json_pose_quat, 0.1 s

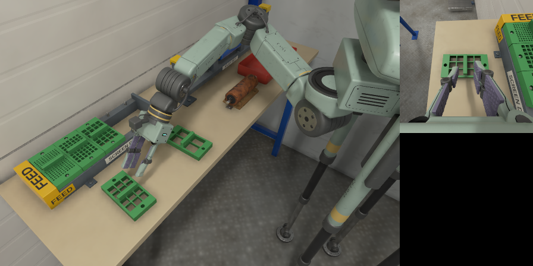R 691 238 92, 29 58 -76, 90 -44 0, 32. Base. Camera 404 635 682, 18 -68 -71, -96 -26 1
{"arm": {"position": [0.691, 0.238, 0.092], "rotation": [0.182, -0.796, -0.496, -0.296], "gripper": 0.032}, "base": [0.000, 0.000, 0.000]}

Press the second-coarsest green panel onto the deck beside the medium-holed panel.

{"arm": {"position": [0.689, 0.240, 0.088], "rotation": [0.183, -0.796, -0.496, -0.294]}}
